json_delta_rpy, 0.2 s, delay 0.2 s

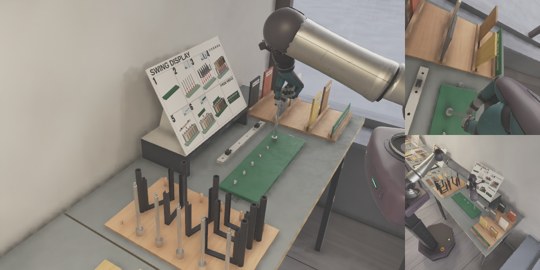R 364 -452 173, 22 22 -95, -66 -68 -31, 1, tips 16 34 125, 16 54 125, 6 45 63, -10 43 56, -22 42 51. Base. Camera 393 773 773, 17 -83 -53, -98 -21 1

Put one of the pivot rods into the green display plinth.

{"arm": {"position": {"x": -0.9, "y": 0.9, "z": 0.1}, "rotation": {"roll": -0.4, "pitch": 0.0, "yaw": -23.8}, "grip": 0.00}}
